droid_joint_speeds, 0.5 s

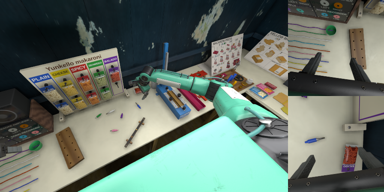R joints 49 43 -63 91 58 -69 -58, 659 -239 101, 26 15 -95, 95 15 28, 110. L joints 103 86 -119 130 64 -64 -130, 472 419 233, 34 0 -94, 0 -100 0, 73. Torso joints 701. Base. Camera 136 -20 747, 57 -28 -78, -43 -90 1

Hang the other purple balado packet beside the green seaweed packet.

[0.13, -0.26, 0.07, -0.79, 0.33, -0.22, -0.11, 0.00, 0.00, 0.00, 0.00, 0.00, 0.00, 0.00, 0.00, 0.34, 0.000, 0.000, 0.000, 0.000]
